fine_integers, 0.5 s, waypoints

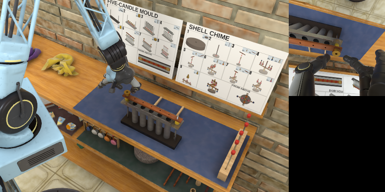R 546 98 230, 29 18 -94, -55 84 -1, 39, tips 0 -32 176, 30 117 164, 0 30 178, -30 114 166. Camera 79 -702 1078, 42 58 -70, 82 -57 1
54617,9768,23006,-8024,26842,1316,3871,0,-3225,17604,3034,11655,16351,0,2976,17788,-3034,11442,16567

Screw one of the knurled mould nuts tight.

55069,9952,23819,-12056,28429,180,3901,0,-3207,17596,3034,12436,15710,0,3009,17783,-3034,12448,15731
